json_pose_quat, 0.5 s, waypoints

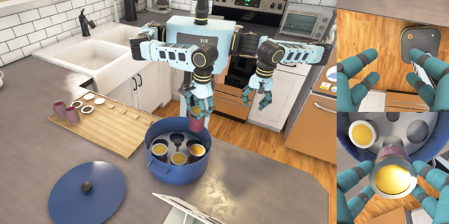R 466 93 235, 1 0 -100, -67 -74 0, 47, tips 19 -31 130, 19 32 131, -19 32 131, -19 -32 131. L 330 300 219, 0 0 -100, -5 -100 0, 38, tips 18 27 131, 19 -27 131, -19 -27 131, -19 27 131. Base. Camera 1111 176 754, -74 -23 -64, -30 95 1
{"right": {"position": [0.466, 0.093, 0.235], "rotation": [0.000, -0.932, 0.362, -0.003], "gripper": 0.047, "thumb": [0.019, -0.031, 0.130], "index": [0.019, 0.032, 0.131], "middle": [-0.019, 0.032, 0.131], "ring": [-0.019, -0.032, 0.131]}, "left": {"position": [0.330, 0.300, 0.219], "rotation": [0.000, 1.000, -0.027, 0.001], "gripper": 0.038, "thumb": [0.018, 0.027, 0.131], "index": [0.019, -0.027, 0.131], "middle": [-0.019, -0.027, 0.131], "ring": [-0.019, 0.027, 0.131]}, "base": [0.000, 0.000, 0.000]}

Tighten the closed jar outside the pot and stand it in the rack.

{"right": {"position": [0.466, 0.093, 0.157], "rotation": [0.002, -0.932, 0.362, 0.004], "gripper": 0.032, "thumb": [0.019, -0.003, 0.121], "index": [0.019, -0.011, 0.112], "middle": [-0.019, -0.011, 0.112], "ring": [-0.019, 0.010, 0.113]}, "left": {"index": [0.019, -0.028, 0.131]}}
